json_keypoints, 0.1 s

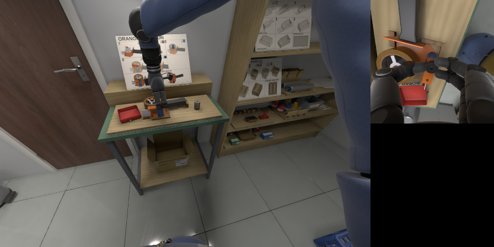R 697 163 89, 0 1 -100, -91 -42 -1, 16, tips 0 -24 158, 15 14 160, -15 16 160. Base. Camera 140 2 452, 75 3 -66, 4 -100 0
{"arm": {"points": [697.1, 162.0, 209.3, 713.8, 170.2, 89.4, 681.0, 155.2, 89.2], "thumb": [0.0, -23.6, 158.4], "index": [15.2, 13.7, 160.3], "middle": [-15.2, 16.3, 160.2]}, "base": [0.0, 0.0, 0.000]}

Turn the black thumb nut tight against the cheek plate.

{"arm": {"points": [696.8, 162.3, 208.5, 707.9, 162.6, 88.5, 686.9, 162.9, 88.4], "thumb": [0.0, -17.4, 155.5], "index": [15.2, 7.7, 157.3], "middle": [-15.2, 10.1, 157.3]}}
